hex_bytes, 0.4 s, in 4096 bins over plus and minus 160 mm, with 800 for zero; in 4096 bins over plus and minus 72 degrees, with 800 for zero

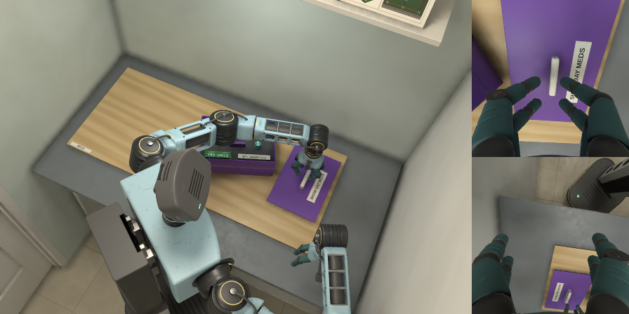R 289 1356 442, 0 100 0, -96 0 27, 112, tips 19 -66 131, 19 66 131, -19 66 131, -19 -66 131. L 303 1463 819, -1 100 0, 92 1 -39, 26, tips 19 21 131, 19 -21 131, -19 -21 131, -19 21 131. Base. Camera 1555, 3 86 51, 100 -3 0

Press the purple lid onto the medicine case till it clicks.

80080080080080080000080080080080080080080080080080080080080980B8A57FC7FD80DC56800800800800800800800800800800800800800800800
